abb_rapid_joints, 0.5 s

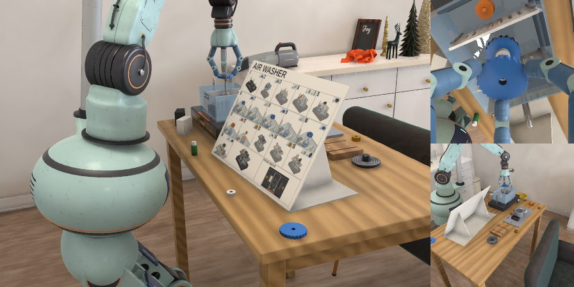R joints -44 23 96 -7 55 99, 357 351 191, 0 1 -100, 62 -78 0, 50, tips 0 -33 147, 28 17 146, -29 16 146. Torso joints 259. Base. Camera -146 -1126 496, 28 90 -34, 95 -31 -4
MoveAbsJ [-44.1,23.1,95.8,-7.1,54.8,99.4], vmax, fine, tool0;
g_MoveTo 50.4;
Set_thumb [0.0,-32.6,146.6];
Set_index [28.5,17.5,145.6];
Set_middle [-29.2,16.4,145.9];
Set_torso [259.4];
Set_base [0.0,0.0,0.0];

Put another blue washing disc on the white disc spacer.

MoveAbsJ [-44.1,23.5,96.2,-7.2,53.9,99.4], vmax, fine, tool0;
g_MoveTo 35.4;
Set_thumb [0.0,-29.1,145.6];
Set_index [24.3,15.5,144.4];
Set_middle [-24.2,14.4,144.9];
